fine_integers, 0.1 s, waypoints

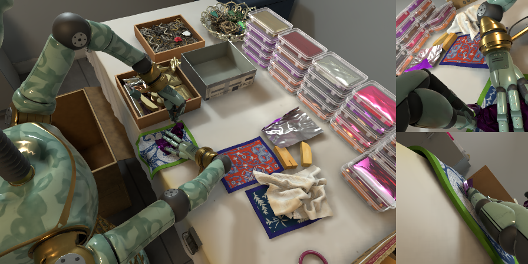R 422 89 708, -5 38 -92, -29 88 38, 26, tips 47 87 62, 22 122 80, 3 130 84. L 432 154 829, -9 -13 -99, -80 60 -1, 0, tips 11 -35 106, 14 -43 106, 6 -37 54. Camera 192 -335 1476, 34 50 -79, 87 -50 6
42235,8894,70816,-4599,30386,6199,2596,4669,8711,6223,2218,12181,8011,309,12952,8442,43164,15394,82910,13365,-26875,1171,0,1123,-3474,10575,1392,-4324,10553,561,-3702,5432

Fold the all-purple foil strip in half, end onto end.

42290,8863,70660,-4592,30399,6052,2365,4586,8755,6238,2183,12031,8249,402,12554,8890,40185,15142,82720,13144,-27015,983,0,1382,-4707,10204,1605,-3248,10129,561,-3691,5416
